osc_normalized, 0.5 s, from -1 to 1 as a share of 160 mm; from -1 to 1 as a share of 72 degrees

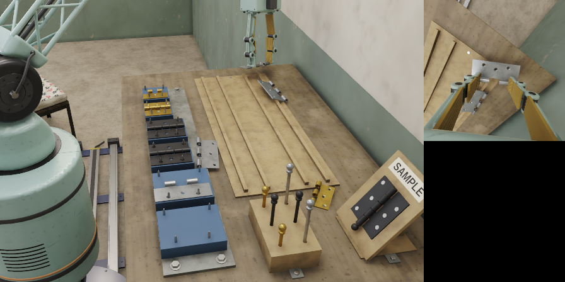R 472 -729 65, -22 -1 -97, 46 -88 -10, 75. Base. Camera -881 -303 659, 82 -15 -56, -18 -98 1

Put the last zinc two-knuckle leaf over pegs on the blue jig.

[-0.672, 0.337, 0.112, -0.076, -0.026, -0.376, 0.26, 0.000, 0.000, 0.000]
